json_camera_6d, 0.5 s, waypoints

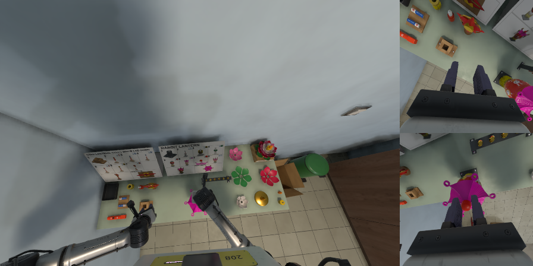R 1 345 730, -9 37 92, 100 4 8, 22. L -279 412 713, -18 3 98, 90 -41 18, 34. Base. Camera 1058, 0 -40 -91
{"right": {"position": [0.001, 0.345, 0.730], "rotation": [0.002, -0.929, 0.371, 0.996, 0.036, 0.083], "gripper": 0.022}, "left": {"position": [-0.279, 0.412, 0.713], "rotation": [-0.408, -0.912, -0.047, 0.895, -0.409, 0.176], "gripper": 0.034}, "base": [0.000, 0.000, 0.000]}

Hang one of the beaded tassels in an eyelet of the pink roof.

{"right": {"position": [0.018, 0.299, 0.754], "rotation": [-0.587, -0.801, 0.117, 0.773, -0.513, 0.373], "gripper": 0.022}, "left": {"position": [-0.279, 0.412, 0.713], "rotation": [-0.408, -0.912, -0.047, 0.895, -0.409, 0.176], "gripper": 0.034}, "base": [0.000, 0.000, 0.000]}
